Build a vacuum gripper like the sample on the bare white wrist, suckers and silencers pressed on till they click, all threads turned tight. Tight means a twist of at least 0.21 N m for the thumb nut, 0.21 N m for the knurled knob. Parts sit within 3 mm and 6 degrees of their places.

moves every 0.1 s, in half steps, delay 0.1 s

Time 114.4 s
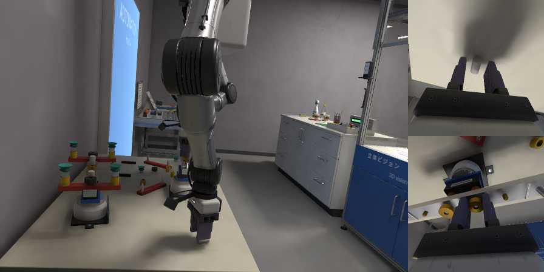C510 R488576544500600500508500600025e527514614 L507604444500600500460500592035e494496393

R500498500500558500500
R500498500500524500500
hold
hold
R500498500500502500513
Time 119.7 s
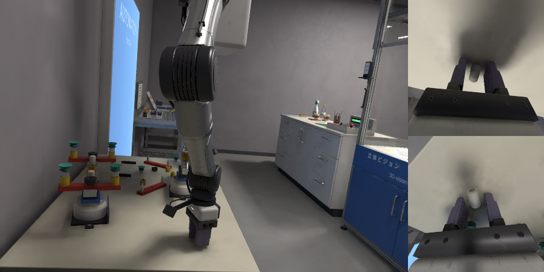C510 R498610615500600500472500404035e487493656 L506610444500600500460500592035e493499395

hold
hold
R500500500
hold
hold
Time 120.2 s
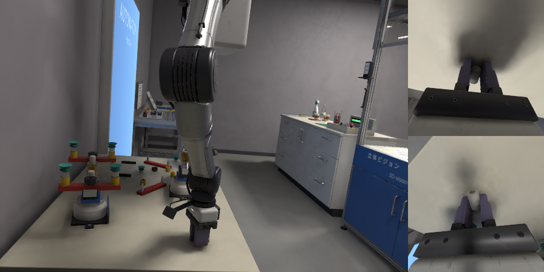C510 R498610615500600500472500404017e487494655 L506610444500600500460500592018e493500396

hold
hold
R499496498 L500498500
R499476498501498504500 L500476500498502501500
R499452498501498509500 L498452501497504507500
R496434491505494521500e509466523 L495434511493510517500
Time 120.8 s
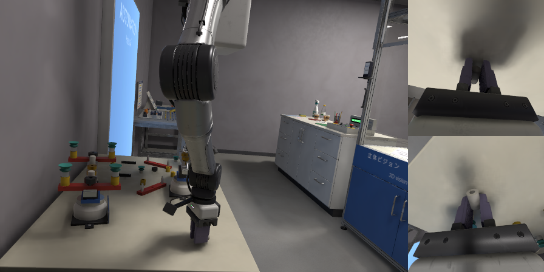C510 R498607615498600501472500404017e487492656 L506607444499600499461500592017e493498395

R490422475510490535500 L490426527489516530500
R486420449511488546500 L482426554488522541500
R481424425511486556500 L478432580486526549500
R476428411510486562500 L476436593488526553500
R475428407511486563500 L475440599491526553500e511558556
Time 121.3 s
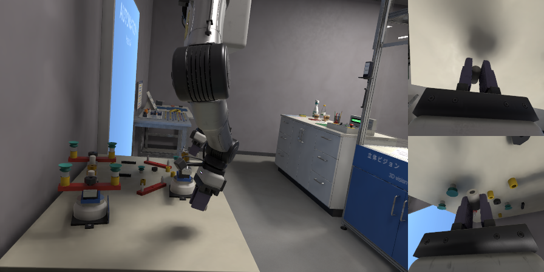C510 R494586602460592507483500402017e494489659 L502588458465593493479500598017e498498394

R477430406508486563500 L473442600492528555500
R478430405505484563500 L473440603495528555500
R480428404504484564500 L479440604500528554500
R482430402502484565500e526554437 L479440604501528553500e517542562
R482438402501484566500e515556432 L477438605504528554500e518536559
